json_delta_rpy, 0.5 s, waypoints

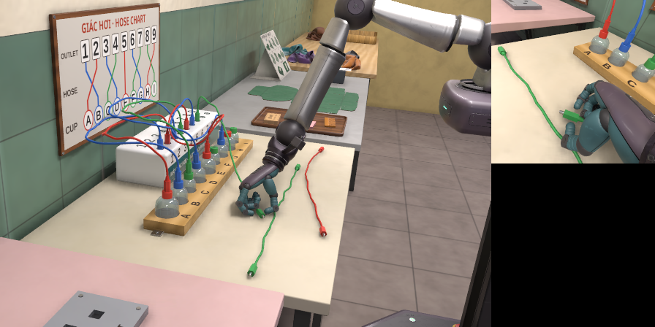R 564 258 -3, -24 38 -89, 85 53 0, 15, tips 18 26 106, 17 68 107, 6 44 74, -10 40 66, -21 39 60. Base. Camera 368 1385 566, 19 -92 -35, -97 -23 6

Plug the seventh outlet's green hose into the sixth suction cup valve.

{"arm": {"position": {"x": -0.4, "y": -0.5, "z": -5.4}, "rotation": {"roll": -0.1, "pitch": -0.1, "yaw": -0.1}, "grip": 0.00, "thumb": {"thumb_x": -0.6, "thumb_y": 5.0, "thumb_z": 0.0}, "index": {"index_x": 0.2, "index_y": -6.1, "index_z": 0.5}, "middle": {"middle_x": 0.0, "middle_y": 0.1, "middle_z": 0.2}, "ring": {"ring_x": -0.1, "ring_y": 0.0, "ring_z": -0.5}, "little": {"little_x": 0.4, "little_y": 0.0, "little_z": -0.1}}}
